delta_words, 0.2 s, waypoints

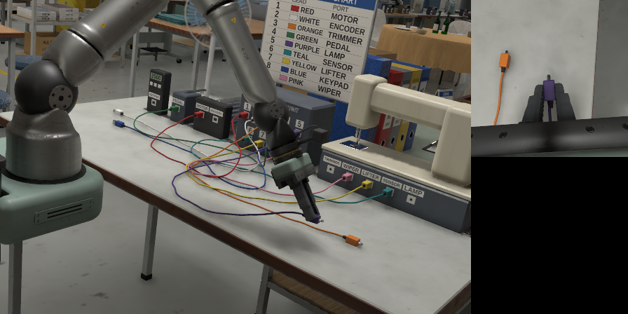R 228 488 1146, 49 81 -32, -46 -7 -89, 15. Base. Camera 1364, 4 32 95, 99 -14 0

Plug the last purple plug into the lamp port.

R right 30 up 4 away 23 tipnear 2 ccw 9 tipleft 1 close 15 B500500500
